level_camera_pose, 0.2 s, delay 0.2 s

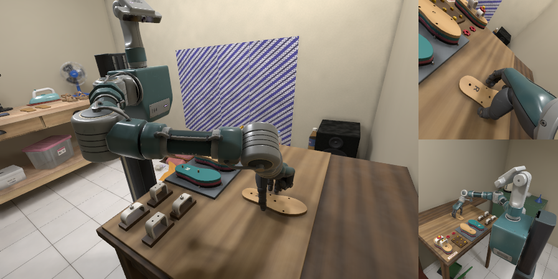R 127 359 431, 1 100 0, 56 -1 83, 64, tips 15 7 124, 24 86 125, 6 86 126, -10 41 66, -21 39 60. Base. Camera 390, -3 39 92, 100 9 0
R532590358501600500556499583064t500500500i500500500m500500500r500500500l500500500 B500500500

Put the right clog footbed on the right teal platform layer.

R532593358501600500556499583041t500513500i500487500m500487500r500500499
